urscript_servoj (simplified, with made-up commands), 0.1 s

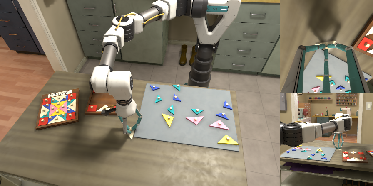R joints 99 38 -96 49 -86 90 6, 716 -324 20, 0 0 -100, -100 -7 0, 9, tips 0 -11 199, 9 5 199, -9 5 199. Torso joints 287. Base. Camera 1143 -126 758, -65 -21 -73, -23 97 -7
servoj([1.7310, 0.6694, -1.6689, 0.8502, -1.4993, 1.5659, 0.1029])
rq_move(242)
set_thumb([0.000, -0.011, 0.199])
set_index([0.009, 0.005, 0.199])
set_middle([-0.009, 0.005, 0.199])
set_torso([0.287])
set_base([0.000, 0.000, 0.0000])

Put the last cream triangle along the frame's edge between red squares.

servoj([1.7301, 0.6692, -1.6689, 0.8499, -1.4993, 1.5655, 0.1027])
rq_move(255)
set_thumb([0.000, -0.005, 0.197])
set_index([0.001, 0.000, 0.196])
set_middle([-0.001, 0.001, 0.196])
set_base([0.000, 0.000, -0.0001])
